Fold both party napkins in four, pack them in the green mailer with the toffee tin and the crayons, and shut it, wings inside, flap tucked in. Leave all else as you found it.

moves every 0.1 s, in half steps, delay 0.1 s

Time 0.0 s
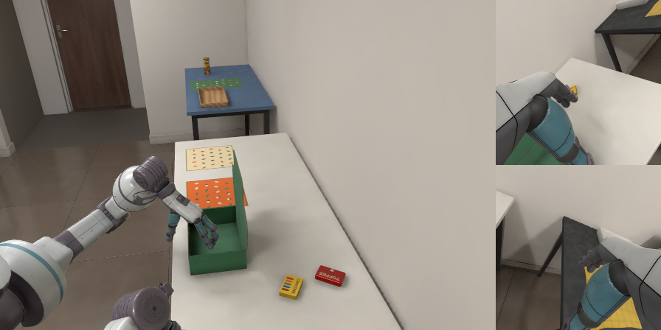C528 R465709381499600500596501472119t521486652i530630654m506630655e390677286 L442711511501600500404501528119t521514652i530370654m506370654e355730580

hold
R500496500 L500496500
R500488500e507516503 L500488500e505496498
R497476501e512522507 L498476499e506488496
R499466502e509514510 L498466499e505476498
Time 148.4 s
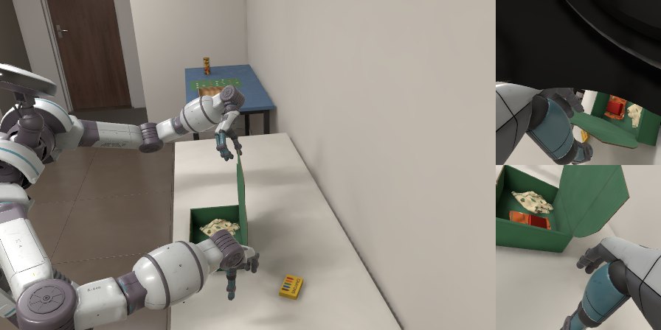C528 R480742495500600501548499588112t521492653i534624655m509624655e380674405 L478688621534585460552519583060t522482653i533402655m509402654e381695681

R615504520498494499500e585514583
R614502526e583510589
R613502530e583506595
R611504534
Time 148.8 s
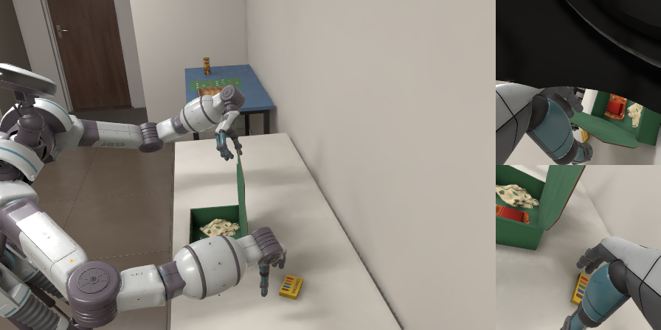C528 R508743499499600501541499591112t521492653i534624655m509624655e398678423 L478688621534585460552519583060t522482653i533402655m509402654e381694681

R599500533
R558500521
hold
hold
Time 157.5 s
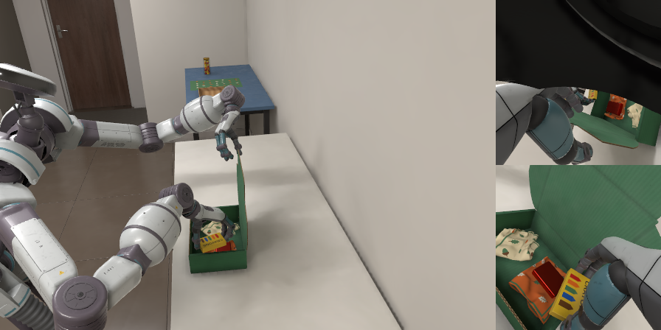C528 R455732540499600500591500541085t521501654i533607655m509607654e390684417 L478688621533585460552519583060t522482653i533402655m509401654e380694680

R491498626500528500500e583542628
R493498626498526499500e577536636
R495500625498526499500e568532643
R498502624498524499500e557528643
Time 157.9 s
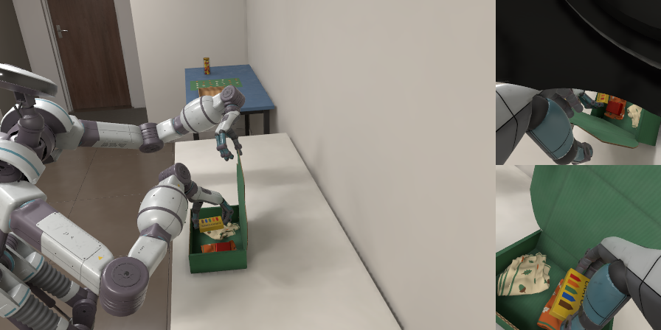C528 R454731566499600501598500522085t521501654i533607655m509607654e407693443 L478689621533585460552519583060t522482653i533402655m509401654e381695680

R501526601498520499500e536528620
R503554574498514499500e513534585
R506580539500508500500e494538543
R506590513e485538511
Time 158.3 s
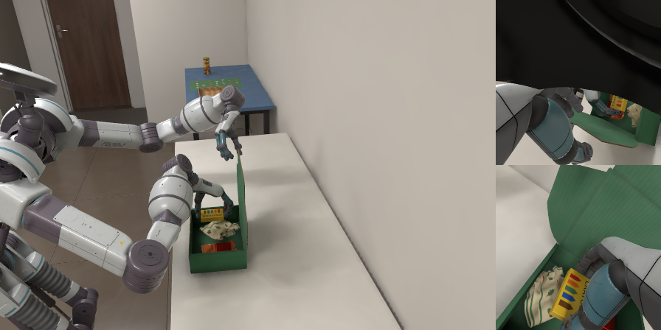C528 R454736584500600500600500509085t521501654i533607655m509607654e415699468 L478689621533585460552519583060t522482653i533402655m509401654e381695681

R505580498e483532495
R504562495e485524494
R503544499e489518496
R500540500e490516498 L499500502
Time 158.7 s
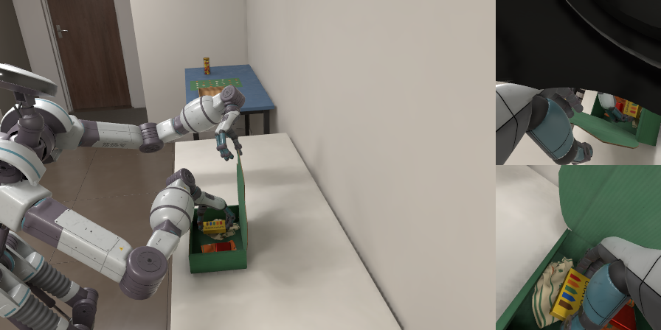C528 R455753586499600500600501508085t521501654i533607655m509607654e412706469 L478688621534585460552519583060t522482653i533402655m509401654e381695680

R498528499t501511501i500495500
hold
R501502498
hold
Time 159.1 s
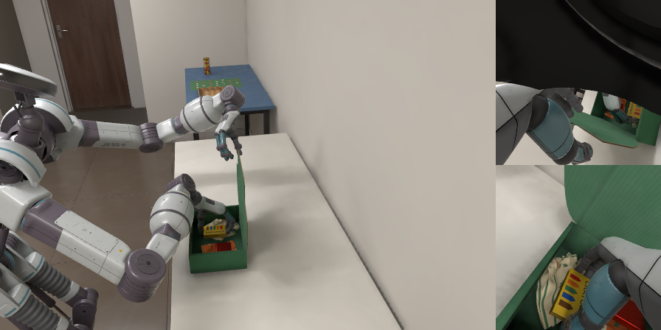C528 R455758586499600500600500508085t521501654i534607655m509607654e411708469 L478688621534585460552519583060t522482653i533402655m509401654e381695681

R500500500
hold
R500500500
R500504496
R501506492
R500504483
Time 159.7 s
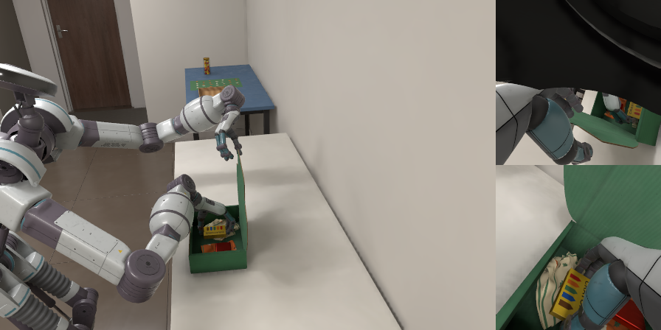C528 R455758585500600500600500508085t522501654i534607655m509607654e411708468 L478689621534585460552519583060t522482653i533402655m509401654e381695681

R501500481t501506501i500497500m500497500
R501500486t500501500i500499500m500499500
Rt500499500i500501500m500501500
R500500500
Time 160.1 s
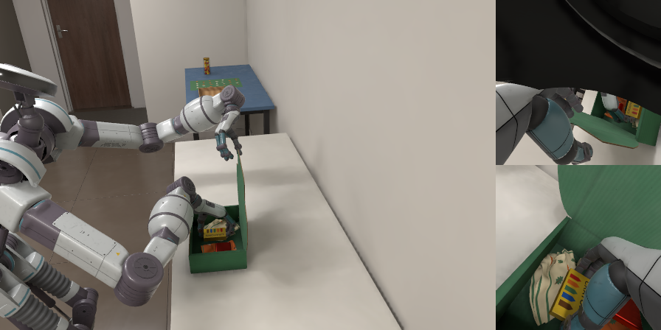C528 R455759582500600500600500508087t522500654i534607655m509607654e410708465 L478688621534585460552519583060t522482653i533402655m509401654e381695681

Ri500501500m500501500
Rt500499500i500502500m500501500
Rt500496500i500505500m500505500
Rt500495500
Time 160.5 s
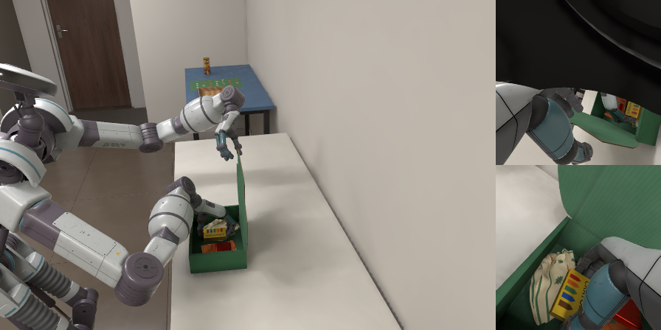C528 R455759583500600500600500508090t522498654i534609655m509608654e410708465 L478689621534585460552519583060t522482653i533402655m509401654e381695681

Rt500497500i500504500m500504500
Ri500505500m500505500
R498482499t500501500i500505500m500505500
R494440498t500502500e513474499
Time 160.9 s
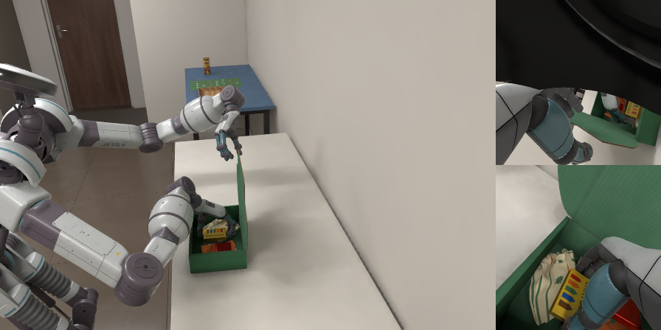C528 R455759583499600500600500508099t521494654i534614655m509613654e410708465 L478688621534585460552519583060t522482653i533402655m509401654e381695681

R491402496e522458498
R489386496t500502500e527452498
R491394486499492497500i500497500m500497500e519452484
R501408466499476491500t500504500i500494500m500493500e505446448
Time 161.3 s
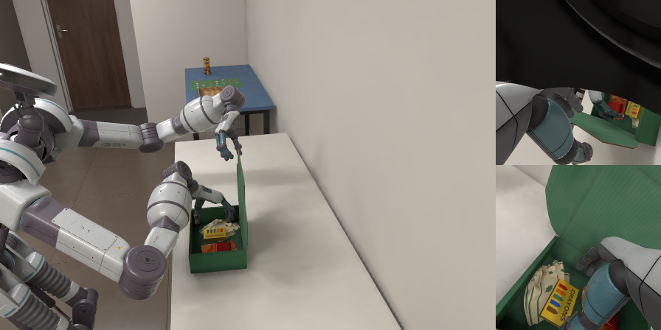C528 R453739582500600501600500508100t522497654i534617655m509617654e413701465 L478689621533585460552519583060t522482653i533402655m509401654e381695681

R508424447499460487500t500507500i500491500m500490500
R509442435497452486500t500510500i500489500m500489500
R511450434498448484500t499510500i500489500m500489500
R511456434500448485500t499509499i500490500m500495500
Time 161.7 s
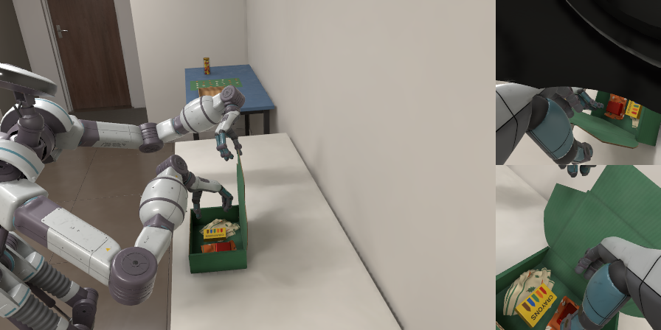C528 R455724571510599500593491536081t522505654i534606655m509606654e412691450 L478688621534585460552519583060t522482653i533402655m509401654e380695681

R513458434500448485500t500509500i500495500m500495500e446448388
R514458432500446485500t500498500i500499500m500499500e443442393
R516458433500446485500t500502500i500497500m500495500e442442404
R516460433501446486500i500498500m500498500
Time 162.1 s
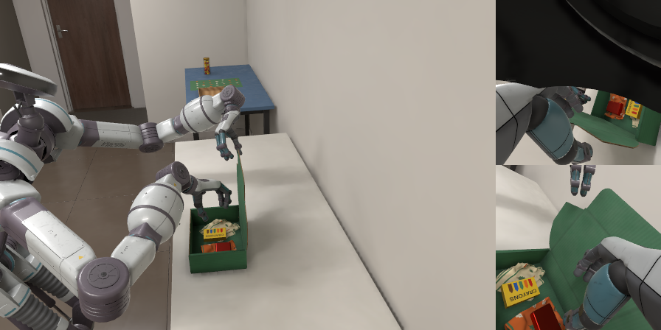C528 R458715558521598505570481569068t521512654i534600655m509601654e402680427 L478689621534585460552519583060t522482653i533402655m509401654e380695681

R517458436501448486500t500504500
R519460436500448485500t500505500
R520462439500448485500i500498500m500498500e458440449
R523464442501450486500t500501500i500501500m500499500
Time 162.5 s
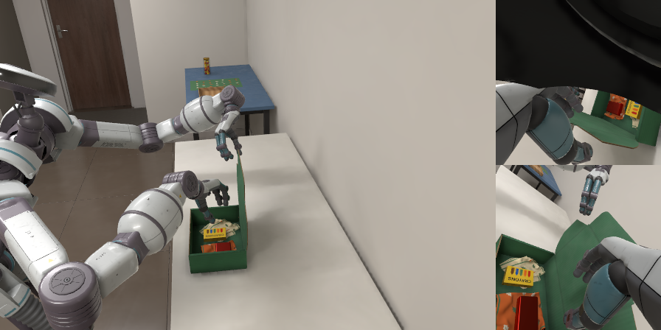C528 R462706545529595514537476590062t521516653i534598655m509598654e390669412 L478688621534585460552519583060t522482653i533402655m509401654e380695681

R524466445501454486500t500500499i500501500
R525468448501454487500t500501500i500501500m500501500e482506486
R529468449499450487500
R534472453500448485500
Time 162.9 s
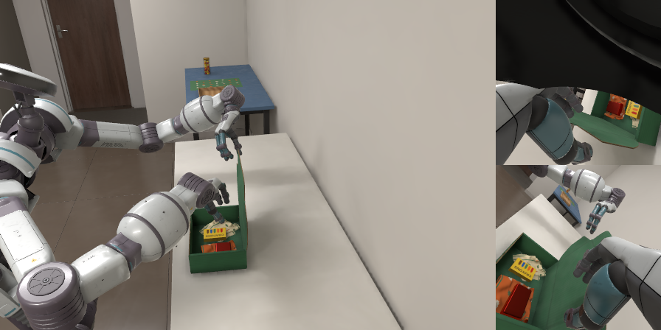C528 R466700535532592523506473596061t521517653i534598655m509597654e384664406 L478688621534585460552519583060t522482653i533402655m509401654e380695681

R539474457500448485500
R543476461498448484500
R550478466498446484500
R556482473498446484500e560504556
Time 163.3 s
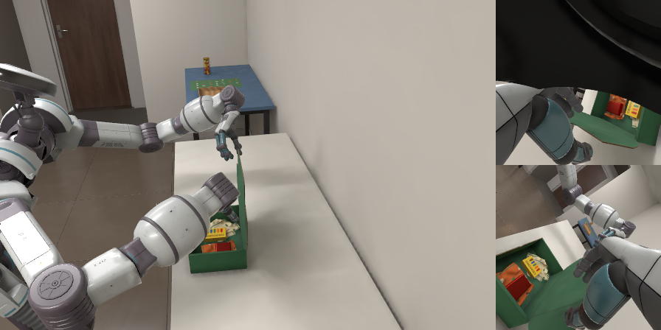C528 R475693526532587537463476590060t521518653i534598655m509598654e388668409 L478688621534585460552519583060t522482653i533402655m509401654e380695681

R558486480497450486500e564496562
R541490488497468490500
hold
R503500499498498499500
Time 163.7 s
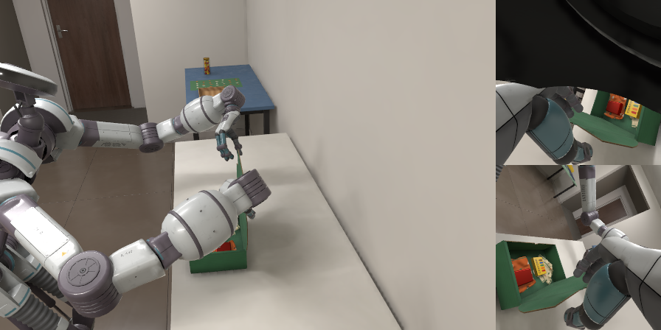C528 R484690523527585545437480575060t521518653i534598655m509598654e399668420 L478689621533585460552519583060t522482653i533402655m509401654e380694681

hold
R499504502 L499502497
R501524513 L504522491
R503546525 L506546479
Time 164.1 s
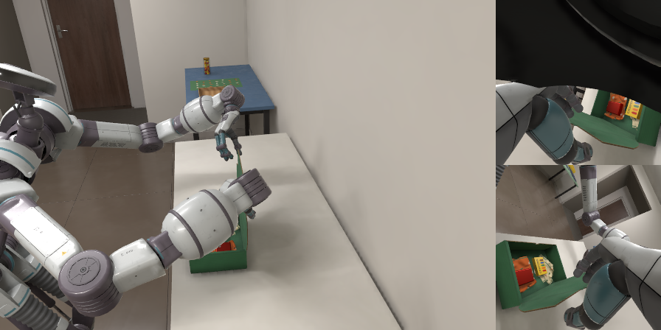C528 R484691523528585545436481575060t521518653i534598655m509598654e399668421 L478689621534585460552519583060t522482653i533402655m509401654e380695680

R503560531 L507560473
R503558531500502500500e504522510 L506560470500498500500e490528492
R499548530500512500500e494516498 L503548471500488500500e481528503
R495532524501524498500e481510482 L497532475500476500500
